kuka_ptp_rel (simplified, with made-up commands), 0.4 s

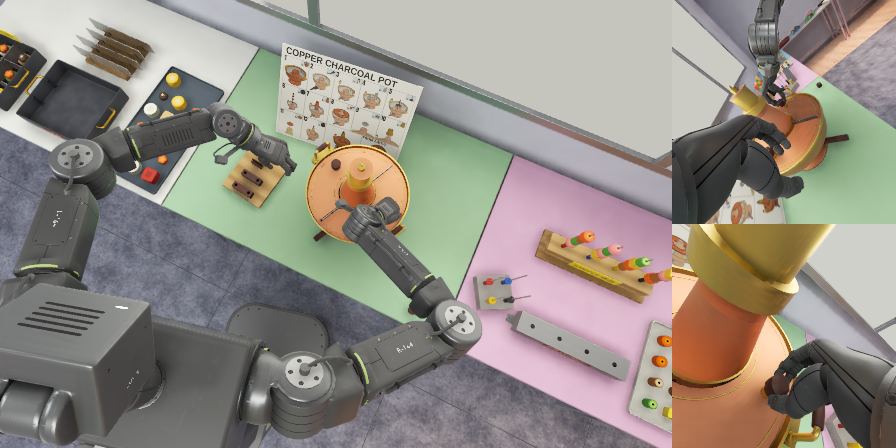R joints 46 56 -75 107 22 -77 97, 499 -296 190, 0 0 -100, 81 -59 1, 19, tips 12 23 104, 20 55 105, 5 53 105, -9 35 48, -18 35 43. L joints 77 22 -97 70 121 -49 -65, 542 -10 263, -1 -9 -100, 8 99 -9, 37, tips 13 -15 104, 20 -64 105, 6 -65 105, -8 -33 55, -18 -33 50. Torso joints 903. Base. Camera 173 -245 1228, 26 6 -96, 22 -98 0

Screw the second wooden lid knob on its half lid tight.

R: PTP_REL {A1 0.16, A2 0.62, A3 -0.23, A4 0.26, A5 0.13, A6 1.95, A7 -2.00}
R: GRIP(22.3)
R: SET_thumb({thumb_x -1.7, thumb_y -14.9, thumb_z 3.7})
R: SET_index({index_x 1.4, index_y 8.8, index_z 2.2})
R: SET_middle({middle_x 0.3, middle_y 7.3, middle_z 2.4})
L: PTP_REL {A1 -0.02, A2 -0.01, A3 0.02, A4 -0.06, A5 0.02, A6 -0.03, A7 -0.04}
L: GRIP(36.9)
